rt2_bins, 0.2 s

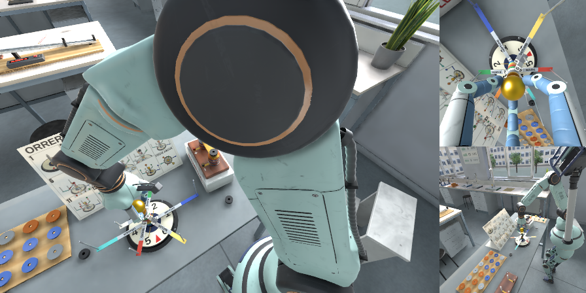R 333 257 1017, 0 -1 -100, -46 89 -1, 39, tips 0 -27 146, 24 14 146, -23 14 146. Base. Camera 34 168 1541, 52 -34 -78, -55 -84 0

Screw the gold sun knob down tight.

0 128 128 128 128 128 36 212 128 128 128 128 128 128 128 128 128 128 128 128
